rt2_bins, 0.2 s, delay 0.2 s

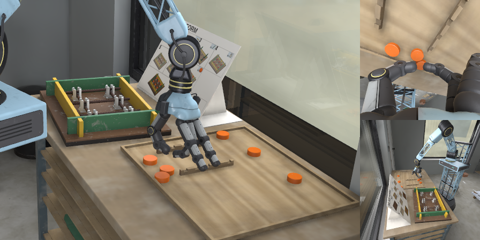R 563 -124 863, -15 -4 -99, 9 -100 3, 13, tips 0 -19 158, 30 122 159, 0 17 160, -30 123 159. Camera -492 -1058 1556, 70 60 -39, 67 -74 6

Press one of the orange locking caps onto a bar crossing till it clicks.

0 128 128 128 128 128 128 225 128 125 128 128 128 128 128 131 128 128 128 128
